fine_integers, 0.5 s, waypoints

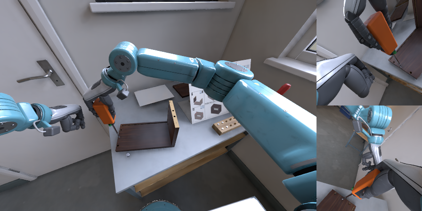R 471 128 995, 1 7 -100, 15 99 7, 37, tips 11 17 128, 22 68 129, 2 68 132. L 470 230 938, 0 0 -100, -97 26 0, 0, tips 21 -44 80, 18 -46 124, 6 -43 74. Base. Head -12 45. Camera 178 -17 1291, 69 -14 -71, -20 -98 0
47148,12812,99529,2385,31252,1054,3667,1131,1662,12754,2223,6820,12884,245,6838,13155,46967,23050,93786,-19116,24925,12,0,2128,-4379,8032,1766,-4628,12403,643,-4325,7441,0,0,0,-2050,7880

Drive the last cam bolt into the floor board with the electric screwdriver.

47185,12722,99067,2459,31250,1012,2171,1357,3536,12588,2140,5899,12719,416,5604,12717,46992,23055,93772,-19118,24927,15,0,2192,-4447,8089,1717,-4803,12475,621,-4323,7474,0,-6,-1,-2069,7870
